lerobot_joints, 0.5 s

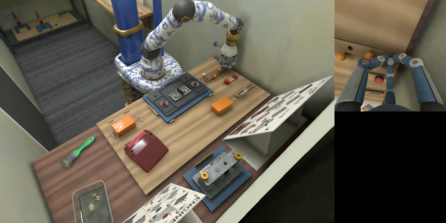R joints -7 34 57 104 -33 60 3, 346 340 805, 0 0 -100, 27 96 0, 14, tips 0 -13 147, 13 8 147, -15 8 147. Torso joints 364. Base. Camera 878 -520 1574, -49 37 -79, 63 78 -2
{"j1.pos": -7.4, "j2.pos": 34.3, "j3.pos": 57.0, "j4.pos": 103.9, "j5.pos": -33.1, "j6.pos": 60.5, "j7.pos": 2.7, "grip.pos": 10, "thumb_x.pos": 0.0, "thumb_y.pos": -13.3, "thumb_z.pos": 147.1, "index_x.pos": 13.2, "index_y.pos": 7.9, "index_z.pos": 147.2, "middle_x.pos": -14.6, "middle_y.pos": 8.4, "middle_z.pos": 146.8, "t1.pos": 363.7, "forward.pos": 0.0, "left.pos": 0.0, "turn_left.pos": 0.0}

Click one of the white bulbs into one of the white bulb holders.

{"j1.pos": -6.4, "j2.pos": 32.8, "j3.pos": 58.2, "j4.pos": 103.0, "j5.pos": -31.6, "j6.pos": 62.3, "j7.pos": 1.5, "grip.pos": 0, "thumb_x.pos": 0.0, "thumb_y.pos": -5.7, "thumb_z.pos": 142.6, "index_x.pos": 2.6, "index_y.pos": 0.8, "index_z.pos": 140.7, "middle_x.pos": -4.0, "middle_y.pos": 2.4, "middle_z.pos": 140.8, "t1.pos": 363.7, "forward.pos": 0.0, "left.pos": 0.1, "turn_left.pos": 0.0}
